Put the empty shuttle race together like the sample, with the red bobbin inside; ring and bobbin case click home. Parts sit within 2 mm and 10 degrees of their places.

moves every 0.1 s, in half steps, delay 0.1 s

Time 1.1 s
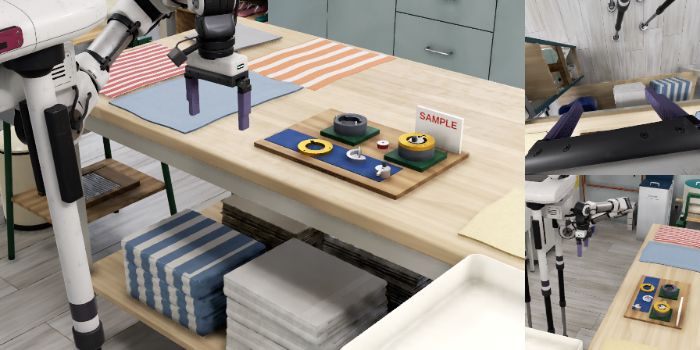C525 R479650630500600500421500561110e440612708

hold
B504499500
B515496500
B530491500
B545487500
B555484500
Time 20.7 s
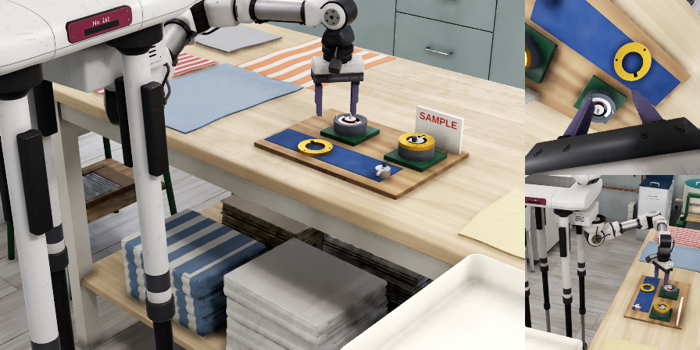C525 R536682709500600501400500490081e457632750

R442532443
R466536468
R488528486
hold
R500504500
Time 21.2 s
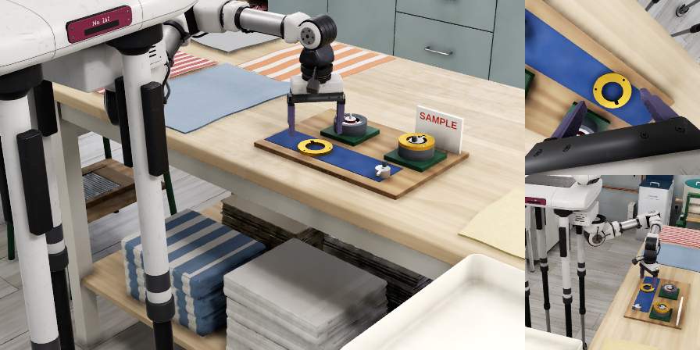C525 R528689701500600501400500490095e454634751

hold
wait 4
R500516500500500500495
R500530500
R500538500
R500534500
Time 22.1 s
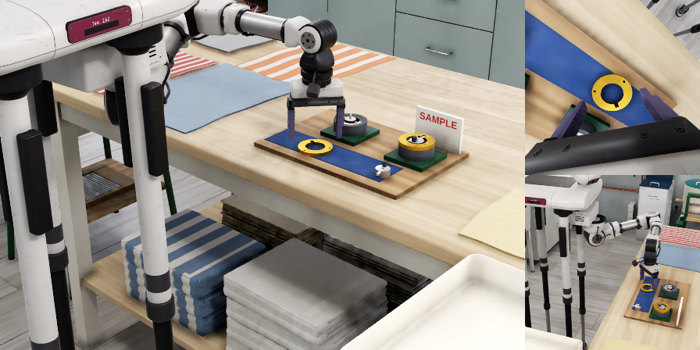C525 R528692701500600500401500490090e454636752

R500526500
R500516500
hold
R500502500
hold
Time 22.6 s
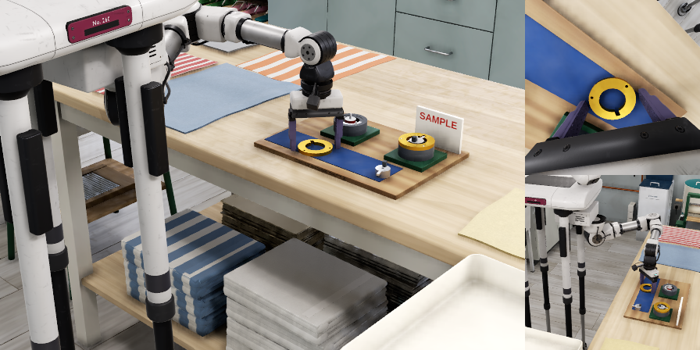C525 R528697702500600500400500490090e455638752

hold
R500500500500500500470
hold
hold
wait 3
R500490500500502500500
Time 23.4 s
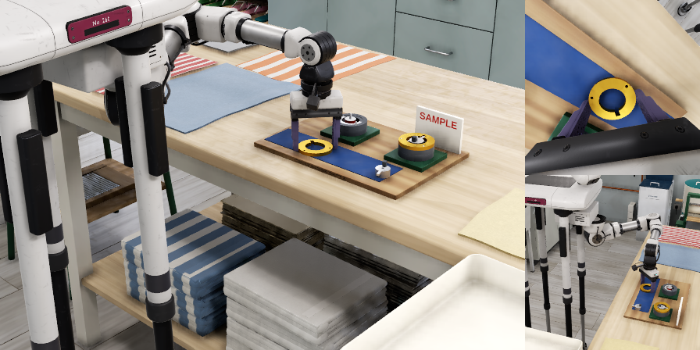C525 R528697702500600500400500490078e455638752

R500476500500506500500
R507454508498518499500
R519436519500538500500
R534432532500558500500
R547446544500568500500
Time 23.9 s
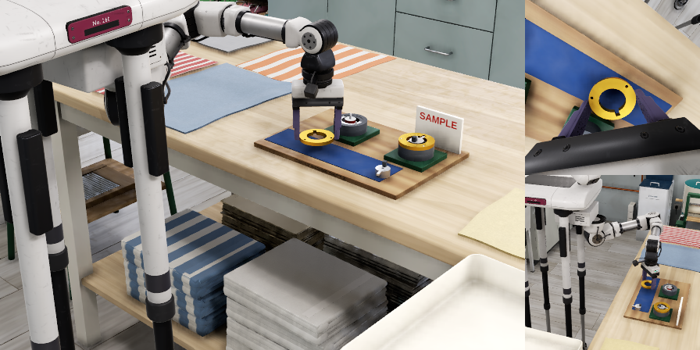C525 R531687704500600500400500508078e455634751

R557464554499572502500
R561480562500574500500
R562492560500570500500
R560504561501562498500
R547514547501546498500
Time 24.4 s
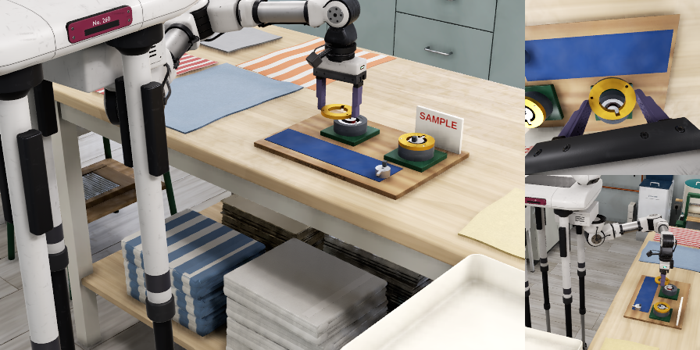C525 R545681718500600499423500564078e464637750

R526524526503526500500
R507520508
R500510500
hold
hold
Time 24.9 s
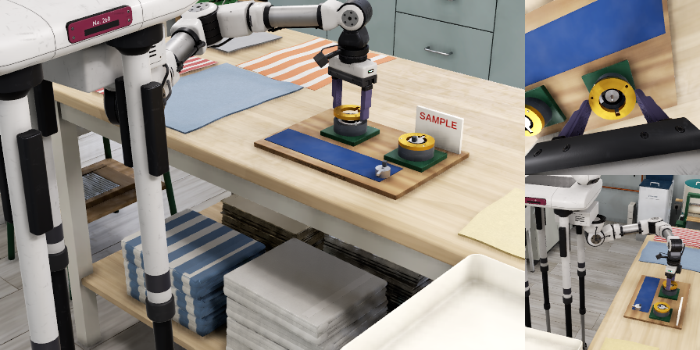C525 R550685723500600500435500576078e465639749

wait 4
R500500500
R502504501
R502508501
R502510501
R500510500
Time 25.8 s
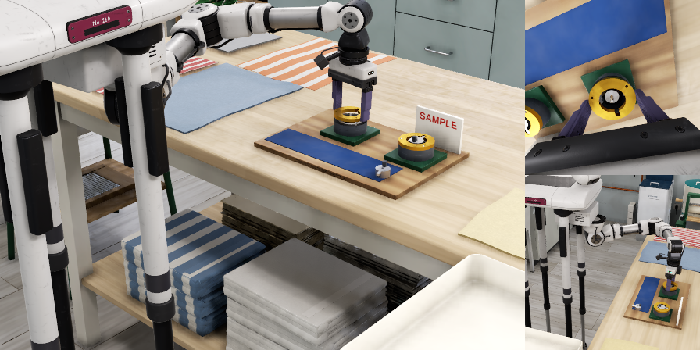C525 R550686723500600500435500576078e466640749

R498510499
hold
R500500500
hold
hold
R500500500500500500511
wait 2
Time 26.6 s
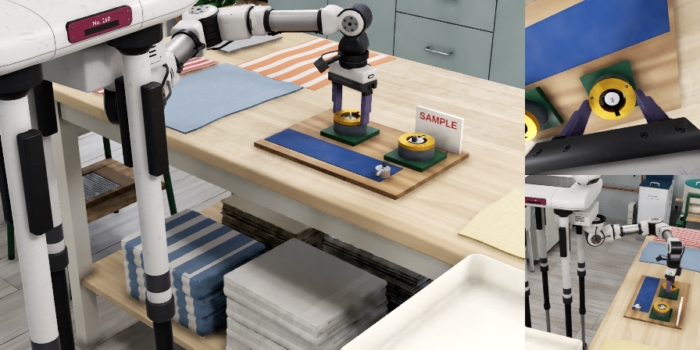C525 R550688723500600500435500576078e465641749

hold
hold
hold
R500498500
R500492500
R500482500500500500460
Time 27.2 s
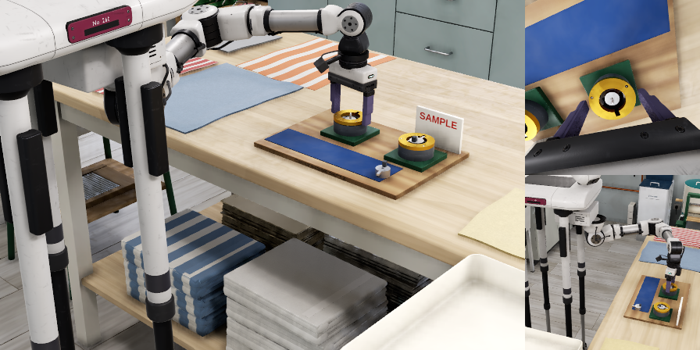C525 R550688723500600500435500576089e465640749

R500484500500500500460
R500494500500500500460
R500510500500500500463
R500520500
R500524500
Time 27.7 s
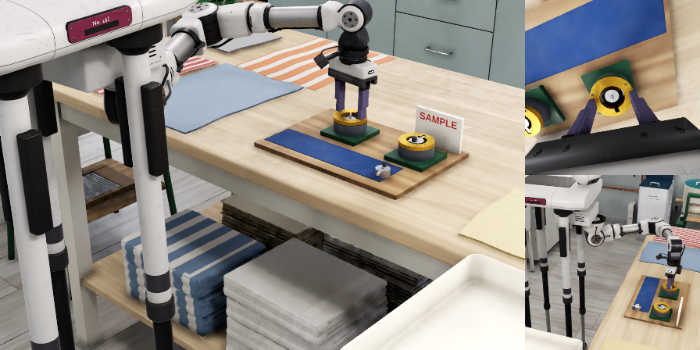C525 R550686723500600500435500576045e466640749

R499528502
R499530502
hold
hold
R499514502
R497500500
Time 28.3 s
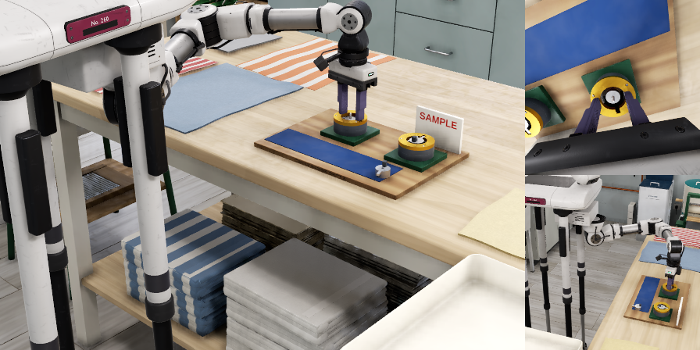C525 R550687723501600500435501576043e466640749

R499482494e504496498
R503466482502496501491
R514466443500490500500
R522478405500482500500
R529492375500476500500
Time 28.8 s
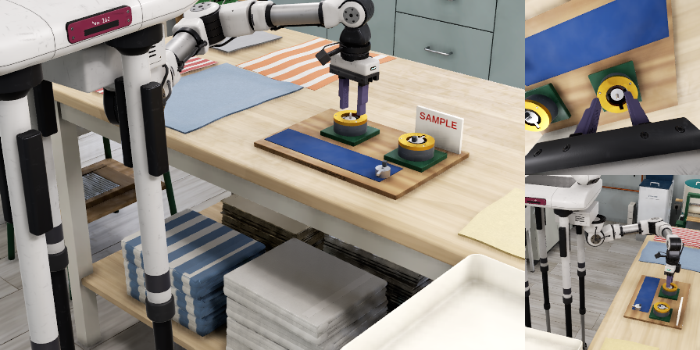C525 R552681715500600500431500573043e471637747

R532500365500472500500
R533506360500470500500
R533506363498470499500
R530512371498474499500
R527518388498480499500
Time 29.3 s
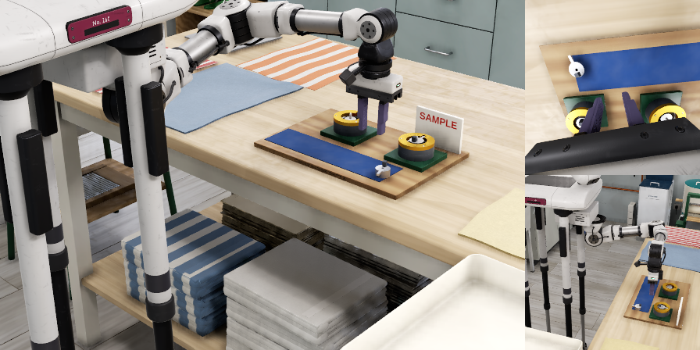C525 R560682682500600500416500554035e491634734

R518526424500486500500
R508528461
R501520488
R501508498498500499500
hold
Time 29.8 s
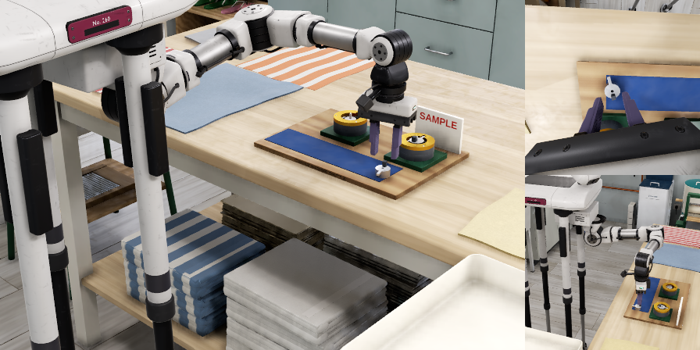C525 R563687668499600500412499547035e497635729

hold
R500500500
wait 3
R499510502500500500488
R499520502500498500500
R499528502
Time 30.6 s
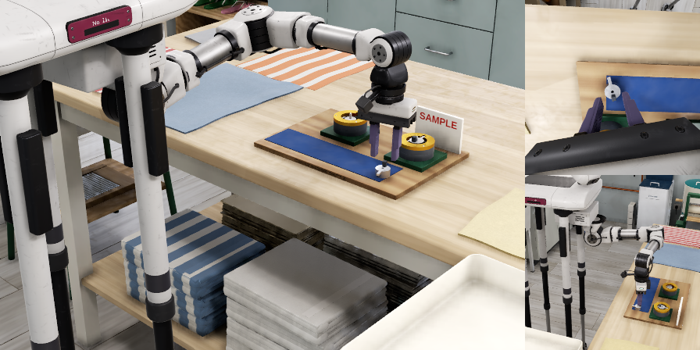C525 R563689669500600500411500546035e497636729

R499526502
R500518500
R500510500
R500506500
hold
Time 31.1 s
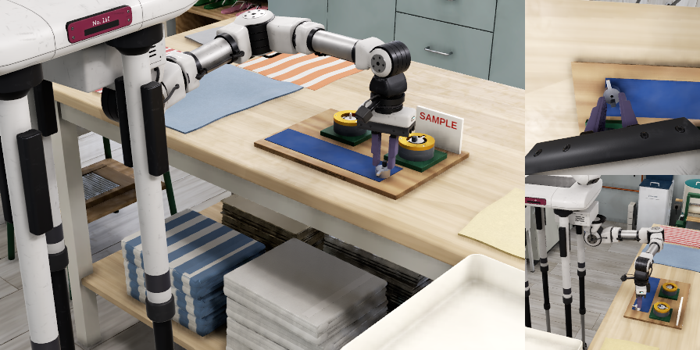C525 R562693669500600500411500546023e497638730

hold
hold
R500500500500500500478
hold
hold
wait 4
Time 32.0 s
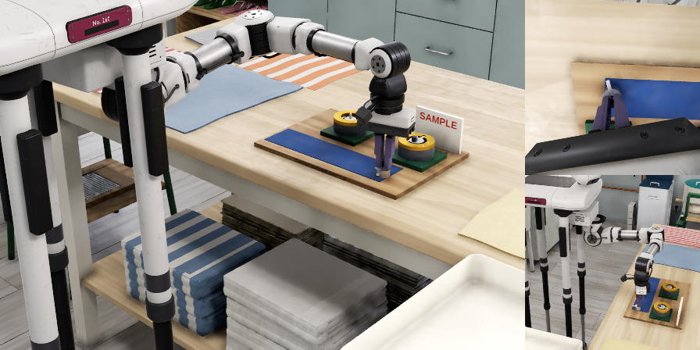C525 R562693669500600500411500546007e497638730

hold
R500490500500496500500
R502472501500486500500
R499454512500468500500
R494446525500444500500
R489450539501428498500
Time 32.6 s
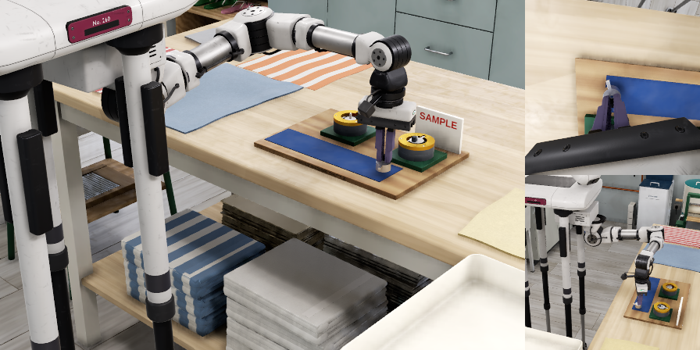C525 R562687670500600500405500532007e495634730

R487462548500420500500
R487474552500420500500
R488482553500420500500
R487488552500420500500
R486492549500420500500
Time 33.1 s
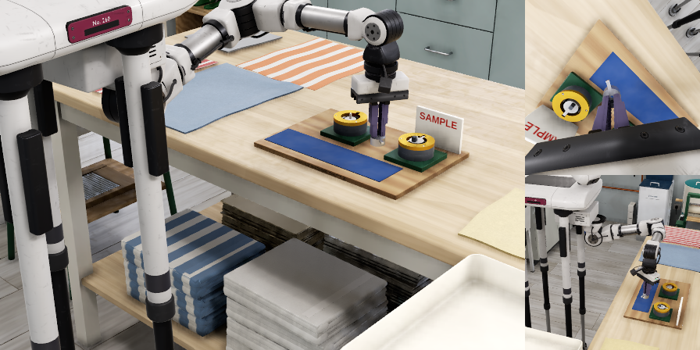C525 R559679682500600500407500464007e486627736

R486494549500420500500
R489496549500420500500
R488496551500420500500
R488494551501420498500
R487494548501420498500
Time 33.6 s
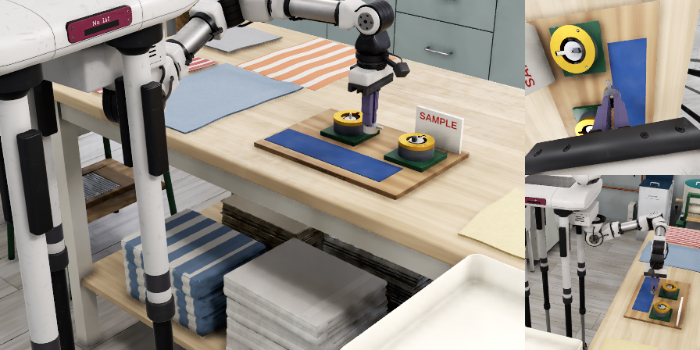C525 R556678695500600500451500413007e477622739

R487494548500420500500
R488494551500420500500e472504514
R487494552500420500500e473518520
R486496557500420500500e470510518
R485498558500420500500
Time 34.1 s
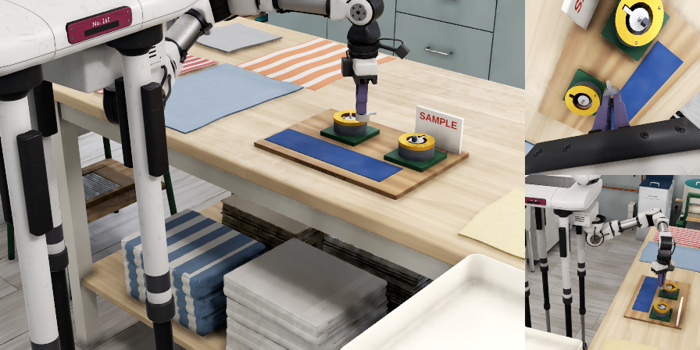C525 R553677707500600500519500402007e470622743

R484504563502422501500
R484510565502424501500
R487520552500440500500
R493528527501466498500
R497526508501488498500
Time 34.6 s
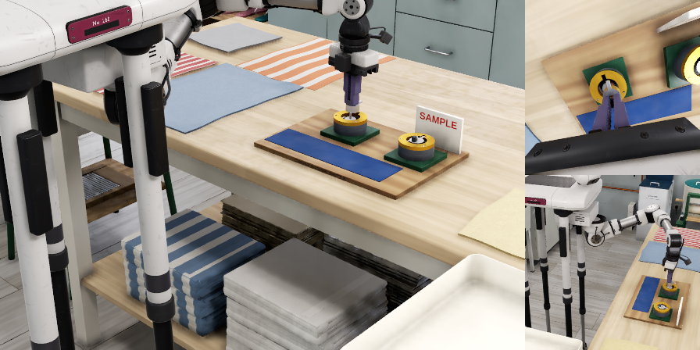C525 R549679721500600500572500431007e463621745

hold
hold
hold
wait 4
R500502500
R500506500
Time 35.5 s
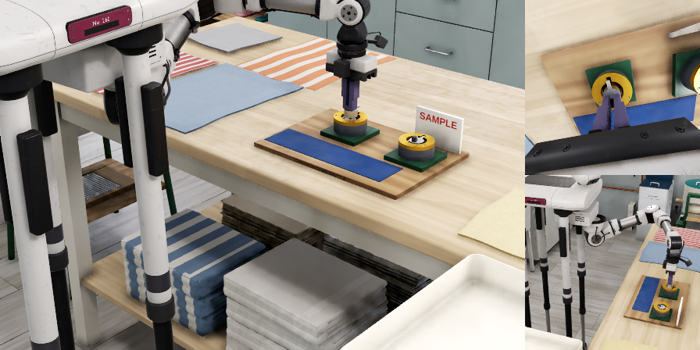C525 R549682722500600500574500432007e463621745

R500510497
R500510497
R500512500
R499512502
R499514502
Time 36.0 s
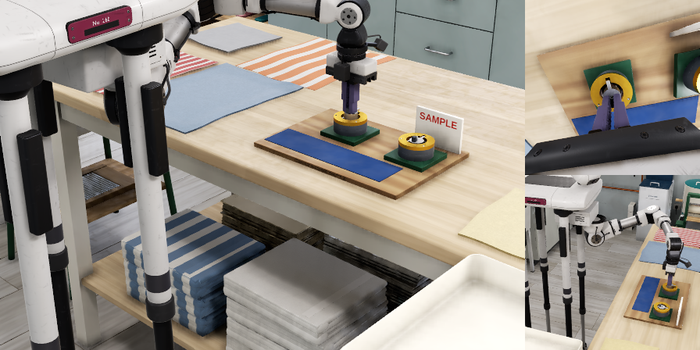C525 R549684722500600500573500432007e463623746

R500512500
hold
hold
hold
R500506500
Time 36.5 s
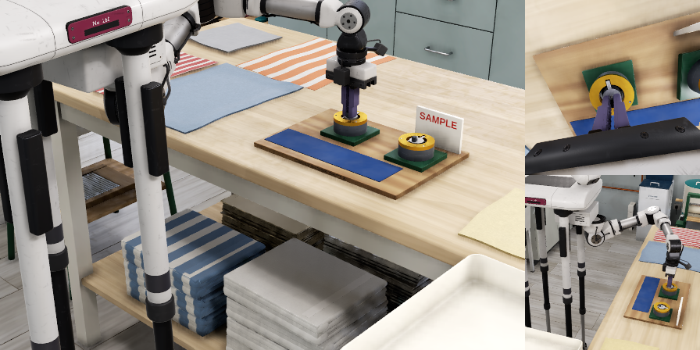C525 R549686722500600500573500432007e463623746

R500514500
R500518500
R500522500
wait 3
R500510500
R500502500499500502510
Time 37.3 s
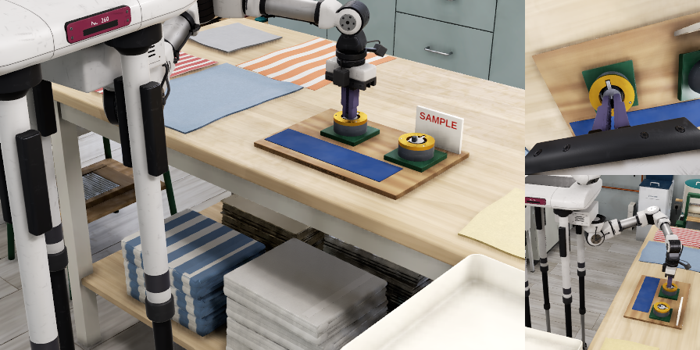C525 R549687722501600501573500432007e463624746

R500500500499500502508
hold
hold
R500498500
R500486500
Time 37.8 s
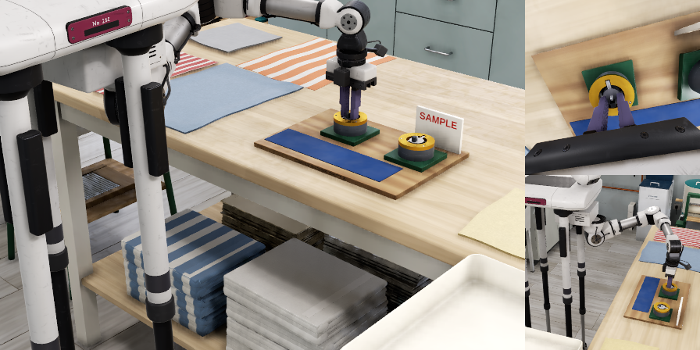C525 R549687721500600500573500432015e463623746

R502468501500500500540
R503440502500500500540e499486494
R505420504500500500540e505496496
R512410514500500500540e512494494
R521416523500500500540
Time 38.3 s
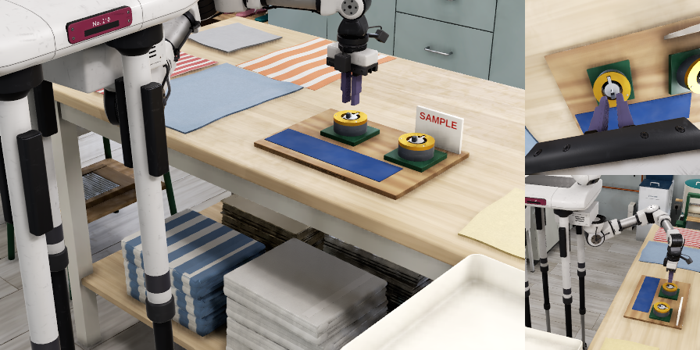C525 R550674722500600500573500432020e464621745

R522434524500500500533
R517458517
R509480511
hold
hold
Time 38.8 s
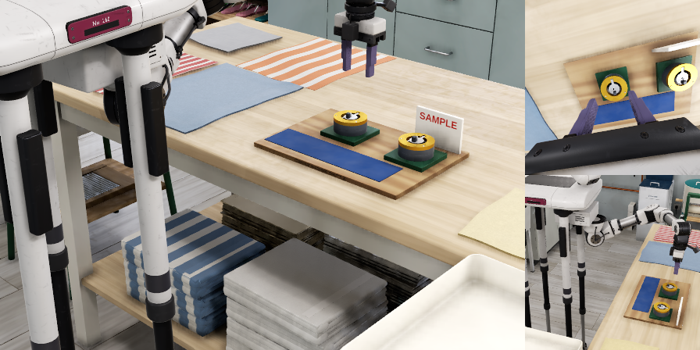C525 R554662727500600500573500432060e467618743

hold
hold
hold
hold
hold
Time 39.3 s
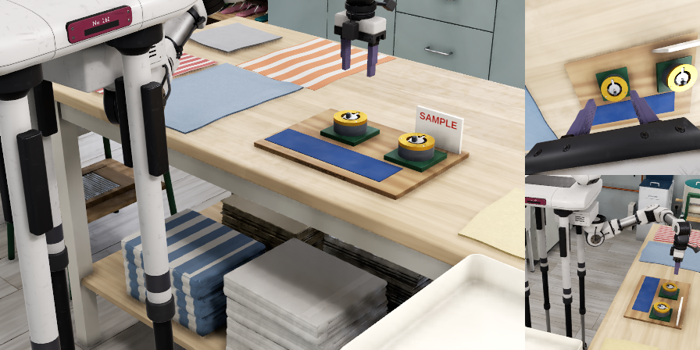C525 R554662727500600500573500432060e467618743

hold
hold
hold
hold
hold
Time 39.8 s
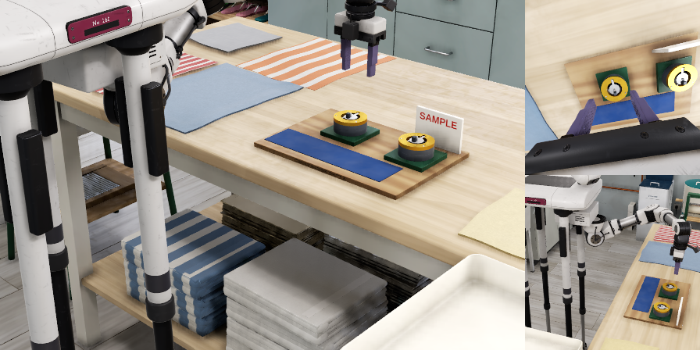C525 R554662727500600500573500432060e467618743

done
